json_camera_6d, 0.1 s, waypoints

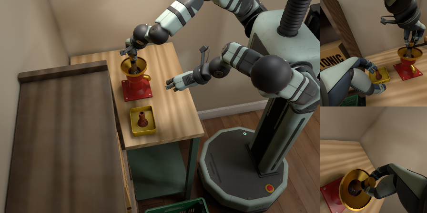R -112 -207 1220, 1 62 78, -45 -69 56, 21, tips 12 23 104, 20 57 105, 5 56 105, -8 35 49. L 59 -88 1098, -23 11 97, 91 -33 25, 42, tips 13 -12 104, 20 -66 105, 5 -66 105, -9 -34 55. Base. Camera 1833, -2 -62 -78
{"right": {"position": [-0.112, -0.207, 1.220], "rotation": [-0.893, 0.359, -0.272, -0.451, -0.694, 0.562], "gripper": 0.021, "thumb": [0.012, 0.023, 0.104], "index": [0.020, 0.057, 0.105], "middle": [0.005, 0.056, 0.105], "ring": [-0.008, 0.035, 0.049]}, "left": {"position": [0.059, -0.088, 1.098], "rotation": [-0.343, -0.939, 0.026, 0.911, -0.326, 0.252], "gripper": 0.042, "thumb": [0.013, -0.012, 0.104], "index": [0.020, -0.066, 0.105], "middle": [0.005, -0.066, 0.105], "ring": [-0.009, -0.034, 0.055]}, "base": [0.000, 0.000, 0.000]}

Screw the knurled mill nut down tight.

{"right": {"position": [-0.114, -0.207, 1.218], "rotation": [-0.900, 0.348, -0.262, -0.435, -0.700, 0.567], "gripper": 0.005, "thumb": [0.013, 0.025, 0.104], "index": [0.020, 0.055, 0.105], "middle": [0.005, 0.055, 0.105], "ring": [-0.008, 0.036, 0.048]}, "left": {"position": [0.059, -0.087, 1.098], "rotation": [-0.339, -0.940, 0.024, 0.913, -0.323, 0.249], "gripper": 0.042, "thumb": [0.013, -0.012, 0.104], "index": [0.020, -0.066, 0.105], "middle": [0.005, -0.066, 0.105], "ring": [-0.009, -0.034, 0.055]}, "base": [0.000, 0.000, 0.000]}
